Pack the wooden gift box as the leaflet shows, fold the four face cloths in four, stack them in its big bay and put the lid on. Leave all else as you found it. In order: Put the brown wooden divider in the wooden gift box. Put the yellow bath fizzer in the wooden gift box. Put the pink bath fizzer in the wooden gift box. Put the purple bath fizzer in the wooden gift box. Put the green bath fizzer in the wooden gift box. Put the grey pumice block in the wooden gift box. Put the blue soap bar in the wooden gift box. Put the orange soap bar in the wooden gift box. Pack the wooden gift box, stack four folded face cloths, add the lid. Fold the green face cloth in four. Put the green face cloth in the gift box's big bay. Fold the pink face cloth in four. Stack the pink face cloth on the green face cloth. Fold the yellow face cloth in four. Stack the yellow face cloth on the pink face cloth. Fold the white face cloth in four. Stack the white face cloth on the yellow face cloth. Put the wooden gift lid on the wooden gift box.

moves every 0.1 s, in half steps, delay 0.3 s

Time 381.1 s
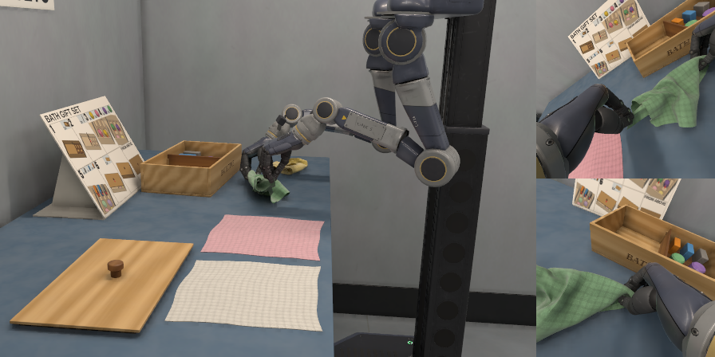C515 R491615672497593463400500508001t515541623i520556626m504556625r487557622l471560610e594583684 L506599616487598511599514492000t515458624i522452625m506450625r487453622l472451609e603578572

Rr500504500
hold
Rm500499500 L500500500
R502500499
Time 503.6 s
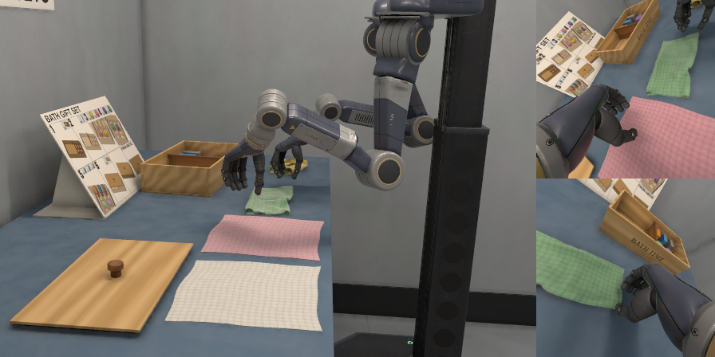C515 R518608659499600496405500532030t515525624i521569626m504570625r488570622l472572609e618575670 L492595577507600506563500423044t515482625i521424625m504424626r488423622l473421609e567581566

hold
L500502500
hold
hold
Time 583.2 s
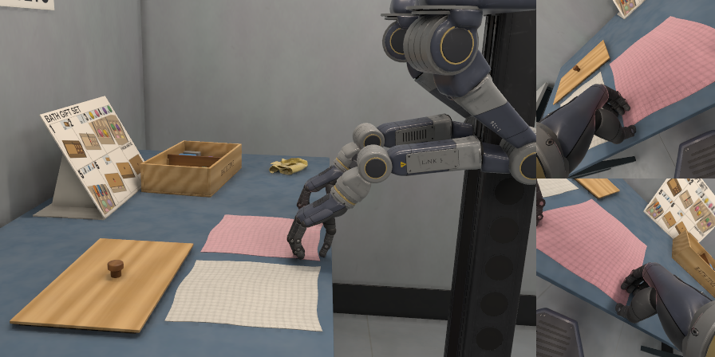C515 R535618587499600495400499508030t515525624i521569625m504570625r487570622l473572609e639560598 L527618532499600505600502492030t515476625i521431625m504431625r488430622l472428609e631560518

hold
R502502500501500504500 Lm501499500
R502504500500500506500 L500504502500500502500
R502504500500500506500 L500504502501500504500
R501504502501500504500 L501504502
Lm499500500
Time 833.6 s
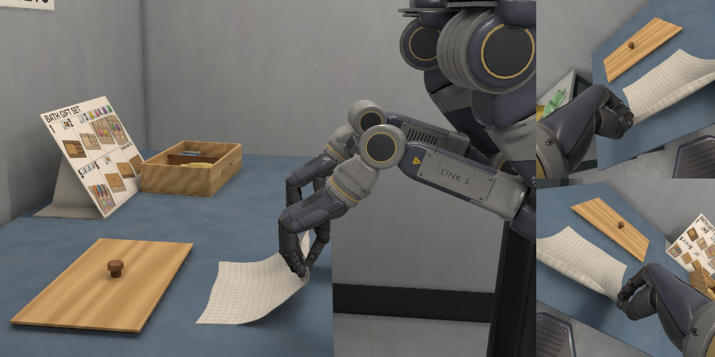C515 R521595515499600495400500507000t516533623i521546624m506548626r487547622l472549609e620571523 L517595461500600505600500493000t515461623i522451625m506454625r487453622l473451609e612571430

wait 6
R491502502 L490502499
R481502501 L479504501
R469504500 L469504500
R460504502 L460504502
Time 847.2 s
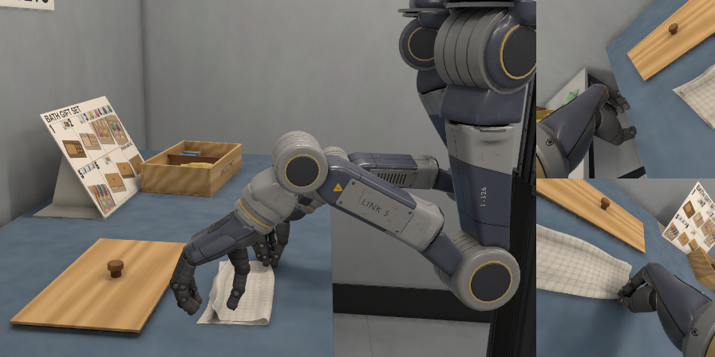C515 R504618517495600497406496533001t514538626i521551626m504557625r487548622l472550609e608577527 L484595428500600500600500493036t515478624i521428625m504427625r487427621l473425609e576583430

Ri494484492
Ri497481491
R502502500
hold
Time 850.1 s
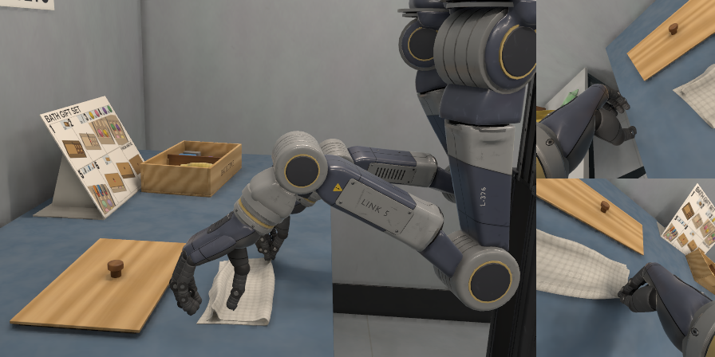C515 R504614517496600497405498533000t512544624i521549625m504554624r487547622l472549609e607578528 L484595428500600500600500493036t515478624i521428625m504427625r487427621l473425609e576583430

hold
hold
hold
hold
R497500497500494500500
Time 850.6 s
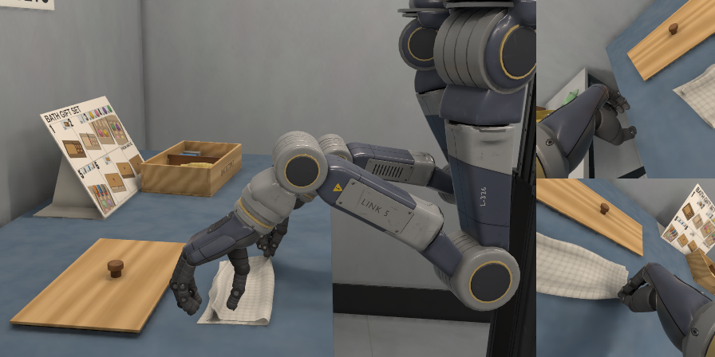C515 R504612516497600496405499532000t512544624i521549625m504554624r487547622l472549609e605579528 L484595428500600500600500493036t515478624i521428625m504427625r487427621l473425609e576583430

R491500496500484500500
R484498492500476500500
R478498490500468498500
R476496490500464498500
R476496490500466500500
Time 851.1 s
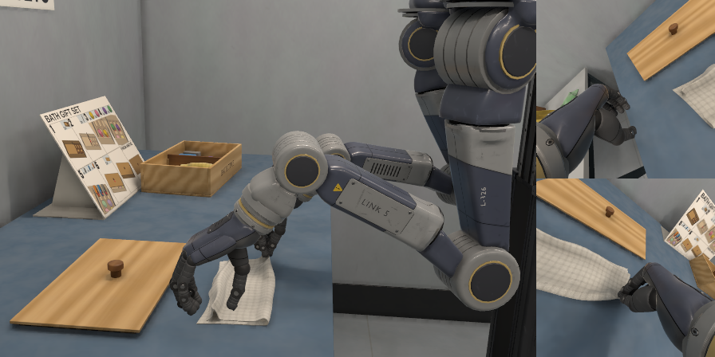C515 R503612516498600496403499525000t512544624i521549625m504554624r487547622l472549609e604579529 L484595428500600500600500493036t515478624i521428625m504427625r487427621l473425609e576583430

R477496486498466500500
R477498486499464498500
R475496483500464498500
R474496481500466500500
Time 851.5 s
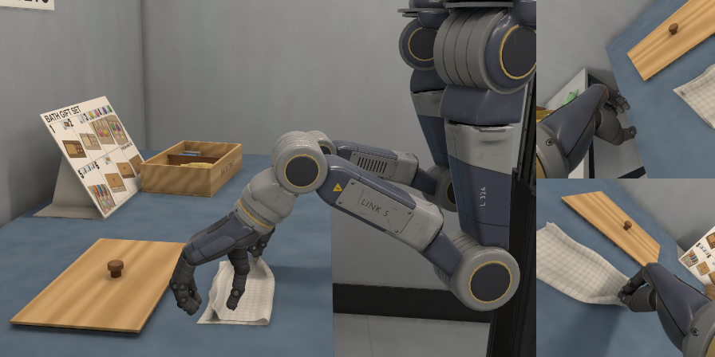C515 R497611513500600496400500495000t512545623i521549625m504554624r487547622l472549609e596581532 L484595428500600500600500493036t515478624i521428625m504427625r487427621l473425609e576583430

R475496477500466500500
R477496476500466500500
R480498474500464498500
R480498474500464498500
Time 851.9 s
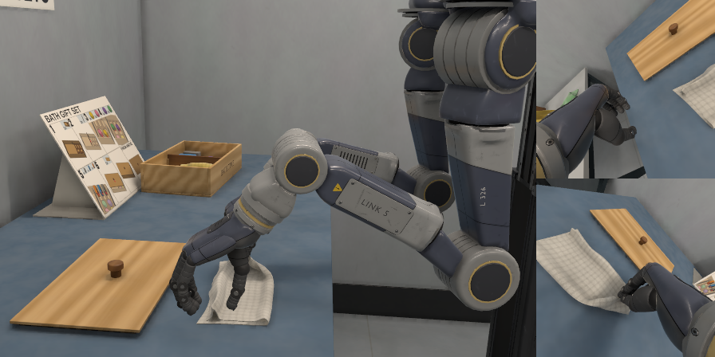C515 R492610509502600496404501472000t512545623i521549625m504555624r487547622l472549609e588583534 L484595428500600500600500493036t515478624i521428625m504427625r487427621l473425609e576583430

R482498473500466500500
R485498471500466500500
R487498470500466500500
R489498468500466500500
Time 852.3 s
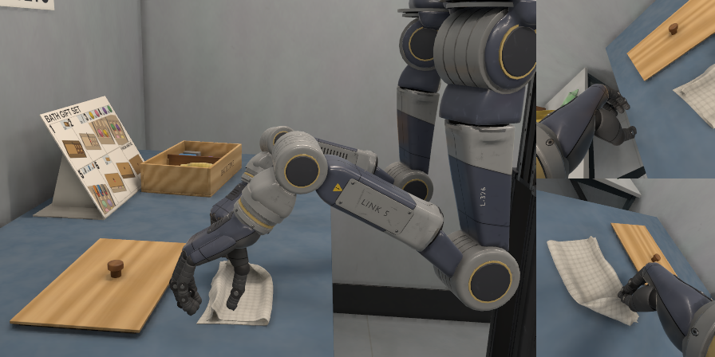C515 R487609503504600498415502447000t511546623i521548625m504555624r487547622l472549609e577583538 L484595428500600500600500493036t515478624i521428625m504427625r487427621l473425609e576583430

R491498469500464498500
R494498467500464498500
R494500467500466500500
R496500466500466500500
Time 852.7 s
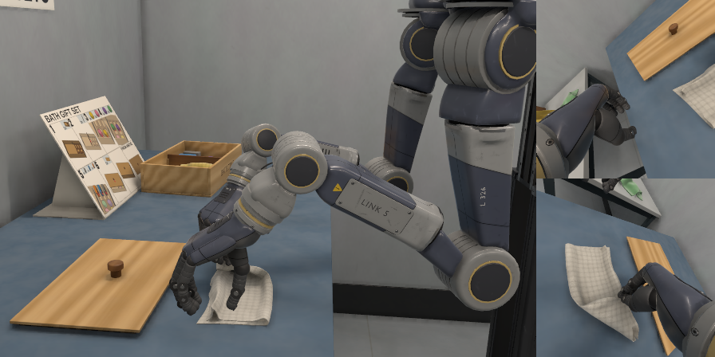C515 R484609496505600500432503427000t511546623i521548625m504556624r487547622l472549609e567581541 L484595428500600500600500493036t515478624i521428625m504427625r487427621l473425609e576583430

R500500467500466500500
R502502468500466500500i498482491
R503502466500464500500
R505502466502464500500
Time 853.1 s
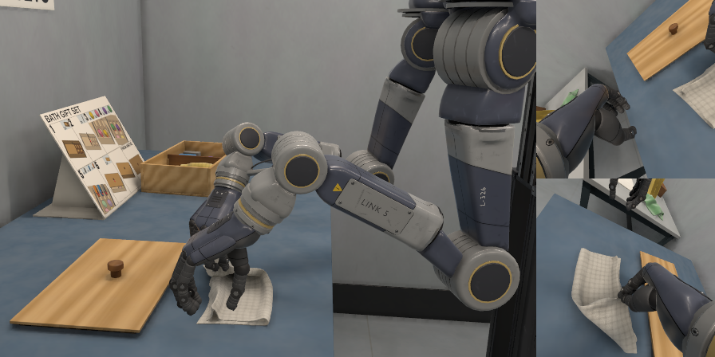C515 R482608489506600502454504411000t511546623i521548625m504556624r487547622l472549609e557579543 L484595428500600500600500493036t515478624i521428625m504427625r487427621l473425609e576583430

R509502465502466500500
R513504466500466498500
R514504469500466500500
R516504469500464500500e469482494
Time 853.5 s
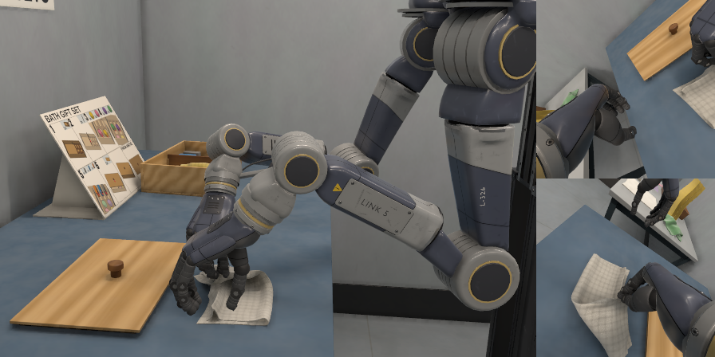C515 R483609482505600505480505402000t511546623i521547625m504556625r487547622l472549609e548575542 L484595428500600500600500493036t515478624i521428625m504427625r487427621l473425609e576583430

R520504470502464500500
R521504472502466500500
R526506472500466500500
R529506474500466500500
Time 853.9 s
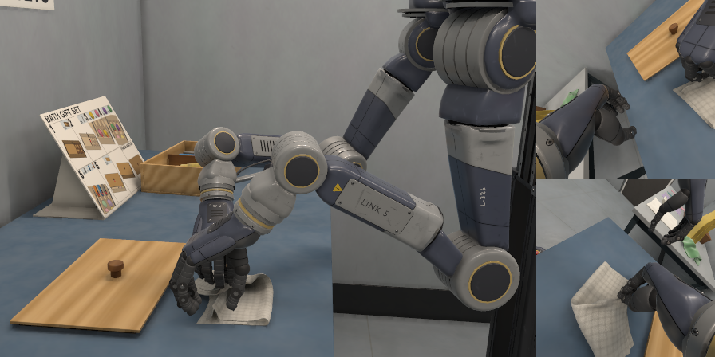C515 R486609475504600507507506400000t511546623i521547625m504556625r487547622l472549609e541571540 L484595428500600500600500493036t515478624i521428625m504427625r487427621l473425609e576583430

R529506476502466500500
R528506478502466500500
R532506481500466500500
R535508486500466500500
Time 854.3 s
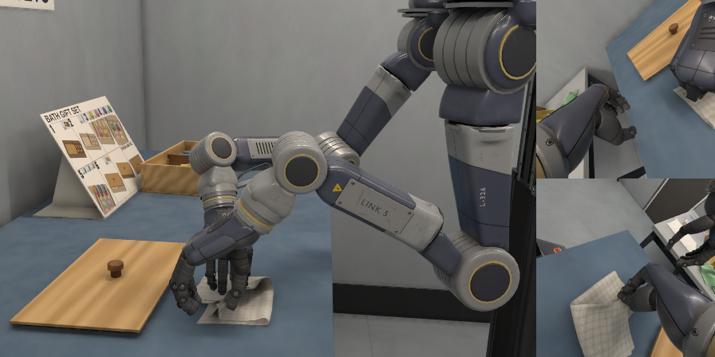C515 R492610469502600508532507406000t511546623i521547624m504557625r487547622l472549609e537569537 L484595428500600500600500493036t515478624i521428625m504427625r487427621l473425609e576583430

R534508488500468502500
R534508490502468500500
R529506491502474500500
R520506493500482500500
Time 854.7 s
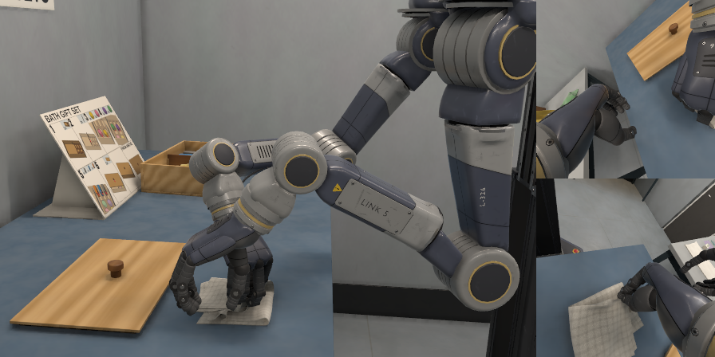C515 R498612465499600509555508417000t511546623i521547624m504557625r487547622l472549609e534567534 L484595428500600500600500493036t515478624i521428625m504427625r487427621l473425609e576583430

R513504497500490500500
hold
hold
hold
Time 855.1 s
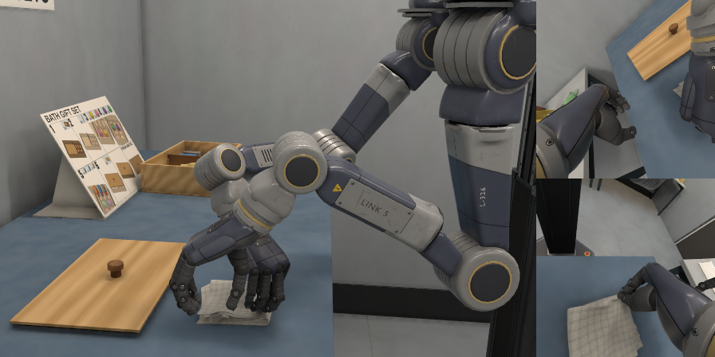C515 R503613463497600509569509428000t511546623i521546624m504557625r487547622l472549609e533566531 L484595428500600501600500493036t515478624i521428625m504427625r487427621l473425609e576583430

hold
R502502499
R503504497
R505506497
R505508497t508530484i498484492
R505508497t507520490i499492496m500493497r500504500l500504501
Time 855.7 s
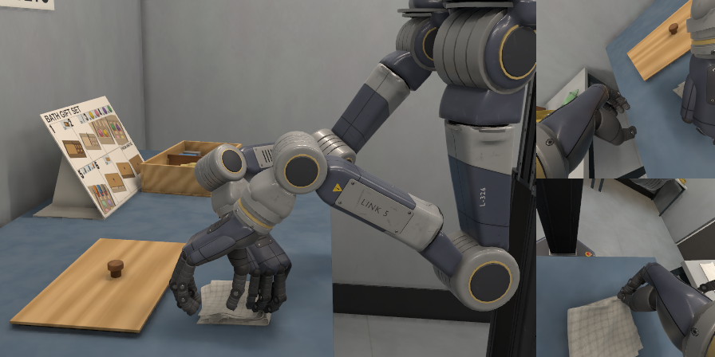C515 R504613463497600510569509428000t511546623i521546624m504557625r487547622l472549609e533566531 L484595428500600500600500493036t515478624i521428625m504427625r487427621l473425609e576583430

Rt505500498i500508501m500501499r500511500l499511501
Rt504485501i501516501m500507500r500513500l499516501
R502502499t505482502i499518502m500507501r500514500l500510500
Rt504483502i499514500m500506501l501505499
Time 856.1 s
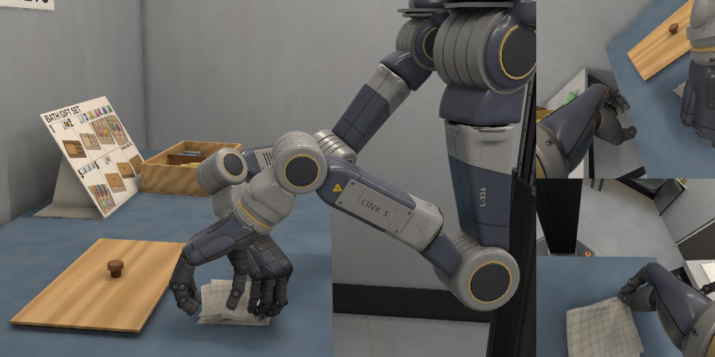C515 R504615462497599510569509428000t511546622i522548624m504558625r487551622l472553610e534566531 L484595428500600500600500493036t515478624i521428625m504427625r487427621l473425609e576583430

R502502500t501493501i499505500l501504499
Rt500499500m500501500
Rm500499500
R502502500i500499500
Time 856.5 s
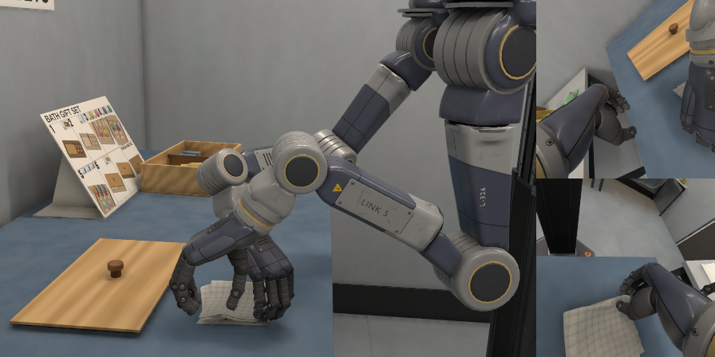C515 R504615462497599510569509428021t516529624i521565626m504565625r487564622l472563610e534566531 L484595428500600500600500493036t515478624i521428625m504427625r487427621l473425609e576583430

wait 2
R502502500
hold
Rt500498500i500502500m500502500r500502500l500502500
R502500500
R502496500
R502488500
R502482500
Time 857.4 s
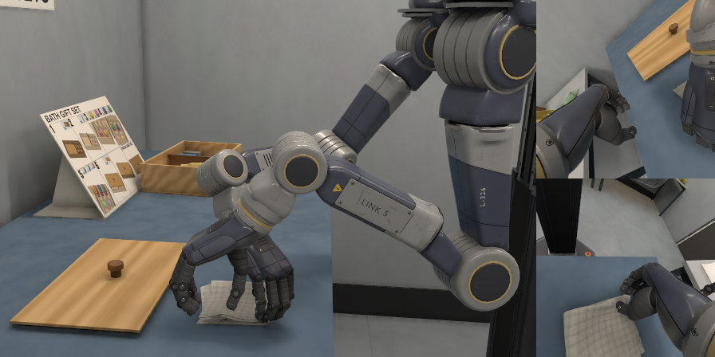C515 R504615462497599510569509428021t515529624i521565625m504564625r487565622l472567609e534566531 L484595428500600500600500493036t515478624i521428625m504427625r487427621l473425609e576583430

R502478500
R500478500
R500480502500502500500
R499480506498506500500t500496500i500504500m500504500r500504500l500504500
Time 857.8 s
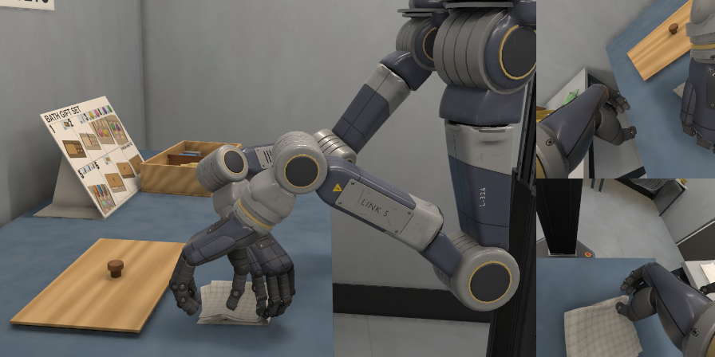C515 R504613462497600510569509428024t515527624i521566625m504566625r487567622l472569609e534566531 L484595428500600501600500493036t515478624i521428625m504427625r487427621l473425609e576583430

R495478513496514499500
R489478520495524497500
R486480523495530495500
R485482525493532494500t500497500i500503500m500504500r500503500l500504500
